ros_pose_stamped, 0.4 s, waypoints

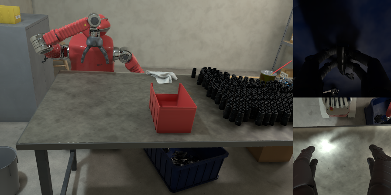R 469 46 853, 0 0 -100, 0 100 0, 126, tips 18 -74 147, 18 74 147, -18 74 147, -18 -74 147. L 310 595 28, 0 1 -100, -100 9 0, 20, tips 18 18 146, 18 -18 146, -18 -17 146, -18 17 146. Camera 1848 148 1298, -88 15 -44, 13 99 8
right_pose: {position: {x: 0.4686, y: 0.0455, z: 0.8531}, orientation: {x: -0.001, y: -1.000, z: -0.001, w: 0.002}}
right_gripper: {position: 0.1261}
right_thumb: {thumb_x: 0.0184, thumb_y: -0.0738, thumb_z: 0.1467}
right_index: {index_x: 0.0184, index_y: 0.0736, index_z: 0.1467}
right_middle: {middle_x: -0.0184, middle_y: 0.0736, middle_z: 0.1467}
right_ring: {ring_x: -0.0184, ring_y: -0.0737, ring_z: 0.1467}
left_pose: {position: {x: 0.3101, y: 0.5949, z: 0.0281}, orientation: {x: -0.675, y: 0.738, z: 0.003, w: 0.002}}
left_gripper: {position: 0.0201}
left_thumb: {thumb_x: 0.0185, thumb_y: 0.0180, thumb_z: 0.1458}
left_index: {index_x: 0.0184, index_y: -0.0182, index_z: 0.1459}
left_middle: {middle_x: -0.0184, middle_y: -0.0174, middle_z: 0.1460}
left_ring: {ring_x: -0.0184, ring_y: 0.0174, ring_z: 0.1460}

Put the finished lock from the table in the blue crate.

right_pose: {position: {x: 0.4685, y: 0.0458, z: 0.8520}, orientation: {x: 0.000, y: -1.000, z: 0.000, w: 0.000}}
left_pose: {position: {x: 0.3102, y: 0.5949, z: 0.0281}, orientation: {x: -0.675, y: 0.738, z: 0.000, w: 0.001}}
left_gripper: {position: 0.0232}
left_thumb: {thumb_x: 0.0185, thumb_y: 0.0191, thumb_z: 0.1450}
left_index: {index_x: 0.0184, index_y: -0.0203, index_z: 0.1458}
left_middle: {middle_x: -0.0184, middle_y: -0.0197, middle_z: 0.1460}
left_ring: {ring_x: -0.0184, ring_y: 0.0187, ring_z: 0.1450}
